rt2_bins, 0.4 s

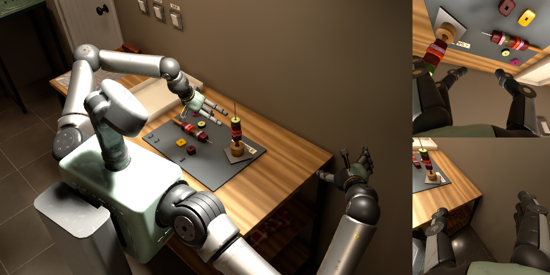R 528 -426 317, 77 48 -42, 62 -72 33, 126, tips 0 -75 145, 23 74 147, 0 74 147, -23 74 147. L 610 185 215, 46 -2 -89, -5 100 -4, 53, tips 0 36 145, 23 -101 131, 0 -35 147, -23 -102 129. Base. Camera -375 -690 1249, 56 50 -66, 60 -80 -9

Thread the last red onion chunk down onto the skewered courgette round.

0 128 128 128 128 128 128 0 128 128 128 128 128 128 128 128 128 128 128 128 159 191 109 127 132 172 147 128 128 128 128 128 127 128 128 128 128 128 128 128 128 128
